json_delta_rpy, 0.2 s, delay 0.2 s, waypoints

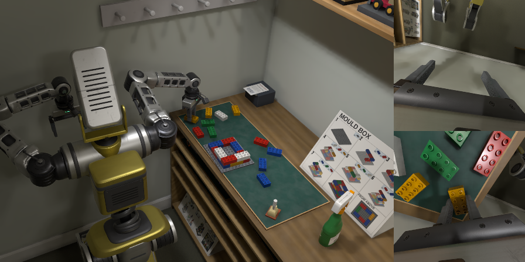R 363 -501 37, 0 0 -100, -59 81 0, 31. L 333 73 175, 0 0 -100, 0 100 0, 110. Base. Camera -1031 236 1216, 68 -38 -63, -46 -89 3

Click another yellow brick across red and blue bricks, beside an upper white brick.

{"right": {"position": {"x": -33.9, "y": 1.2, "z": 47.1}, "rotation": {"roll": -0.1, "pitch": 0.0, "yaw": -5.5}, "grip": 0.00}, "left": {"position": {"x": -0.1, "y": 0.1, "z": 0.0}}, "base": {"forward": -0.2, "left": 0.0, "turn_left": 0.0}}
